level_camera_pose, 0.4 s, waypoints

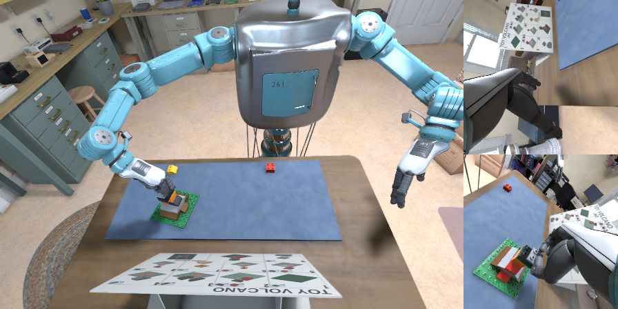R -260 550 372, 0 100 0, 95 0 -31, 4, tips 17 32 106, 18 59 107, 6 44 74. L 420 529 327, 20 94 -28, 81 0 58, 96, tips 15 12 123, 21 -106 124, 4 -106 125. Base. Camera 685, -6 73 68, 100 9 0
R435638343500600500595500469004t500500500i500500500m500500500 L605632332520594472581500558096t500500500i500500500m500500500 B500500500

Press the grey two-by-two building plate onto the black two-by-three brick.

Rt500500501i500501500
